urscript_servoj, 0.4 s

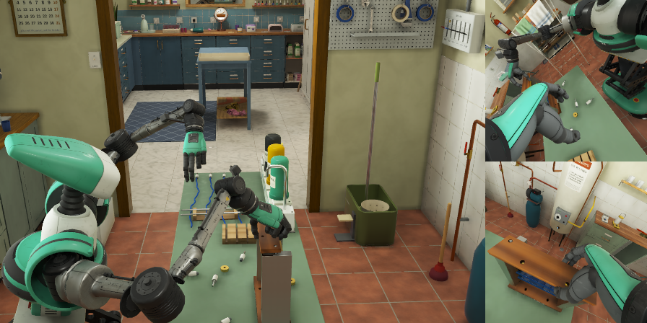R joints 112 48 -72 96 74 -82 63, 603 -154 268, 7 27 -96, 99 -17 2, 48, tips 16 14 125, 24 78 125, 6 77 125, -10 43 56, -22 42 51. L joints 134 59 -92 88 142 -100 -57, 436 225 318, 0 0 -100, 19 98 0, 70, tips 15 -4 125, 24 -89 125, 7 -89 125, -10 -40 66, -22 -39 60. Torso joints 188. Base. Camera 252 -1363 984, 21 91 -37, 97 -23 -1
servoj([1.9463, 0.8351, -1.2568, 1.6808, 1.2959, -1.4343, 1.0964]) # right
rq_move(126) # right
set_thumb([0.016, 0.014, 0.125]) # right
set_index([0.024, 0.078, 0.125]) # right
set_middle([0.006, 0.077, 0.125]) # right
set_ring([-0.010, 0.043, 0.056]) # right
set_little([-0.022, 0.042, 0.051]) # right
servoj([2.3470, 1.0302, -1.5988, 1.5342, 2.4724, -1.7384, -0.9941]) # left
rq_move(68) # left
set_thumb([0.015, -0.004, 0.125]) # left
set_index([0.024, -0.089, 0.125]) # left
set_middle([0.007, -0.089, 0.125]) # left
set_ring([-0.010, -0.040, 0.066]) # left
set_little([-0.022, -0.039, 0.060]) # left
set_torso([0.188])
set_base([0.000, 0.000, 0.0000])

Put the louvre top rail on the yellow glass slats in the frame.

servoj([1.9447, 0.8575, -1.2857, 1.7081, 1.2937, -1.3986, 1.1134]) # right
rq_move(166) # right
set_thumb([0.017, 0.041, 0.119]) # right
set_index([0.022, 0.064, 0.122]) # right
set_middle([0.006, 0.064, 0.121]) # right
servoj([2.3472, 1.0299, -1.5987, 1.5333, 2.4725, -1.7389, -0.9943]) # left
rq_move(67) # left
set_thumb([0.015, -0.003, 0.125]) # left
set_middle([0.007, -0.090, 0.125]) # left
set_little([-0.021, -0.039, 0.060]) # left
